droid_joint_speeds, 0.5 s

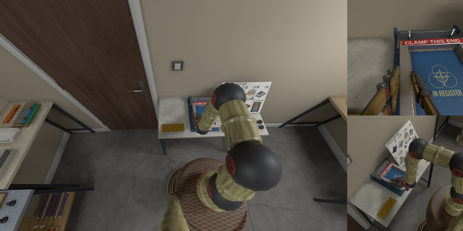R joints -2 15 72 90 -1 -47 0, 590 29 946, 76 5 -65, 7 -100 1, 25. Torso joints 422. Base. Camera 44 195 1895, 48 2 -87, 5 -100 0

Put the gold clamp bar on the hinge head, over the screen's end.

[0.00, 0.00, 0.00, 0.00, 0.00, 0.00, 0.00, 0.70, 0.000, 0.000, 0.000, 0.000]
